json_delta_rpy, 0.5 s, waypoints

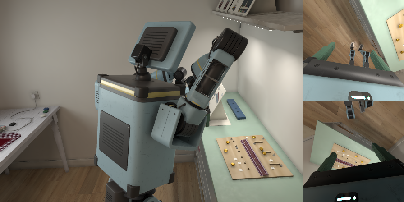R 278 -111 1095, 0 0 -100, 0 100 0, 110. L 464 184 1043, 0 0 -100, 0 -100 0, 110. Base. Camera -558 -843 1670, 56 74 -37, 77 -63 -10

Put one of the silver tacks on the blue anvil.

{"right": {"position": {"x": -0.6, "y": -0.7, "z": 0.0}}, "left": {"position": {"x": -0.5, "y": -0.7, "z": 0.3}}, "base": {"forward": 80.5, "left": 60.2, "turn_left": -2.5}}
